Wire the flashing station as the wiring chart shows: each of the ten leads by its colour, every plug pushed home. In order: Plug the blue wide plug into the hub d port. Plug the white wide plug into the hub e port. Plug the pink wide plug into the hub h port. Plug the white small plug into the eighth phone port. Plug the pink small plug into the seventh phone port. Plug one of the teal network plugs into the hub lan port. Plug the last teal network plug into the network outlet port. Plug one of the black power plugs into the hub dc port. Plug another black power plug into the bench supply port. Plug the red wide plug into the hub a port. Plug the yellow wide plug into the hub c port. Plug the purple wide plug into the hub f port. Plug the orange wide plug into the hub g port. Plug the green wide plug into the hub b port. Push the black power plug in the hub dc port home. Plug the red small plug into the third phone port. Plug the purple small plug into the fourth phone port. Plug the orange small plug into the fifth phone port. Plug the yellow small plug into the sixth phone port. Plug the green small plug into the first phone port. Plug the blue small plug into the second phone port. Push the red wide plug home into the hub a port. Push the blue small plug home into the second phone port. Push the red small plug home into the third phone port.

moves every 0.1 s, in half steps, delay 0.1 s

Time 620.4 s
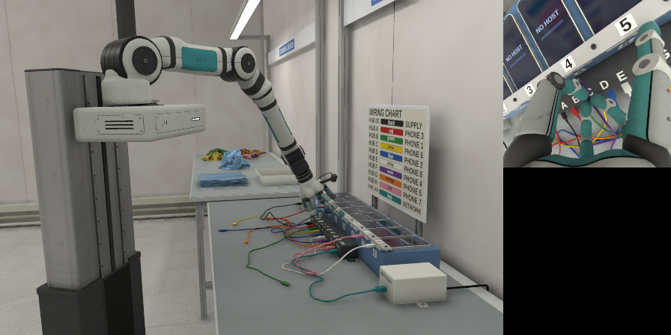C509 R565606634546588507413547482009t500489631i604466637m509510632r491510632l398467637e489473580

R498498496i507498494r502501500l492497494
R500500498l495498496
R504500498m498501500
R504502498
R502502498m497500500
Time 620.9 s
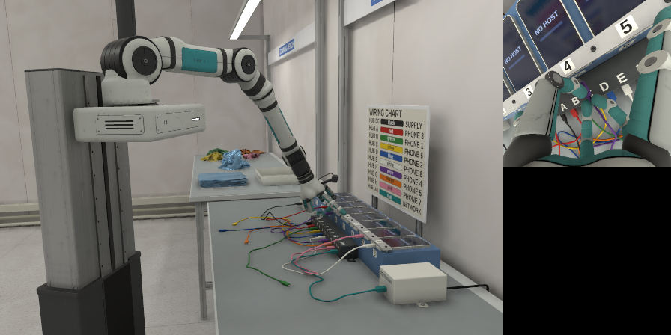C509 R566606634546588507413547482012t500487632i613463629m509511633r491511633l388463630e490474580

R500500498m497500499
Rr502500499
hold
Rm497499499r503499499
Rm497499498
R500496500
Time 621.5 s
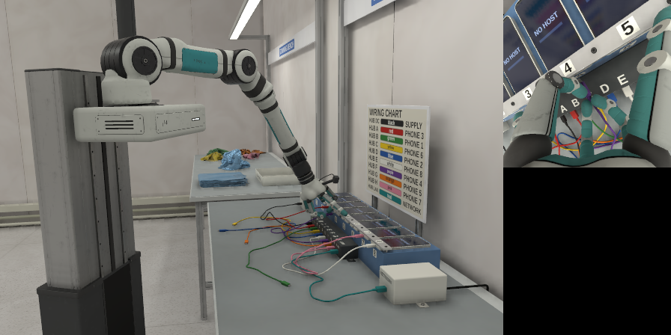C509 R566607634546588507413547482012t500486632i613463629m509511633r491511633l387463629e490475580

R504496502502500500500
R504498502502500502500r503499498
R504498502m496499498r504499498
R504496500
R504496500
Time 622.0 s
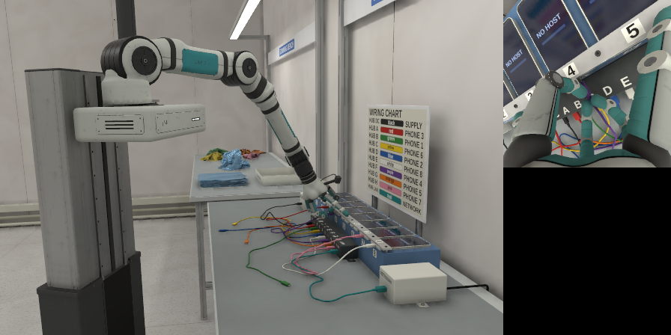C509 R568607635545589508413546483012t500487632i613463629m509511633r491511633l387463629e490476579

R504496500m496499497
R504496500m496498497
Rr504498497
R502496498
Rm495497497
